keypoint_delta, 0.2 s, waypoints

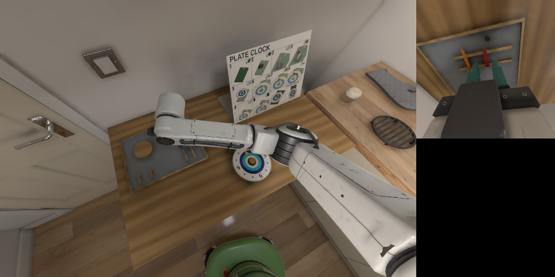R -104 538 243, 1 100 0, 41 0 -91, 31. Base. Head -10 64. Camera 597, 0 90 44, 100 0 0

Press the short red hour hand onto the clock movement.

R501500501 B500500500
